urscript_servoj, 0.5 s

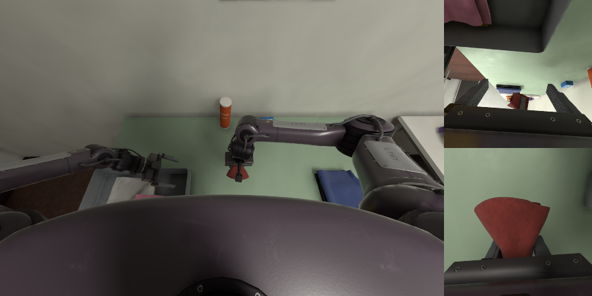R joints 63 29 -95 105 -77 -33 164, 370 -66 192, 10 0 -100, 1 100 0, 44. L joints 62 77 -110 105 -27 28 24, 333 218 198, -1 -74 -67, 100 -1 0, 110. Torso joints 930. Base. Head 0 62. Camera 120 2 842, 47 0 -88, 0 -100 0
servoj([1.1066, 0.4987, -1.6566, 1.8377, -1.3379, -0.5716, 2.8707]) # right
rq_move(153) # right
servoj([1.0892, 1.3433, -1.9169, 1.8349, -0.4700, 0.4826, 0.4161]) # left
rq_move(0) # left
set_torso([0.930])
set_base([0.000, 0.000, 0.0000])
set_head([0.0008, 1.0822])

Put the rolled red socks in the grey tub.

servoj([1.1065, 0.5016, -1.6565, 1.8392, -1.3365, -0.5712, 2.8689]) # right
servoj([1.0895, 1.3427, -1.9166, 1.8366, -0.4701, 0.4802, 0.4174]) # left
set_base([-0.002, 0.021, -0.0018])
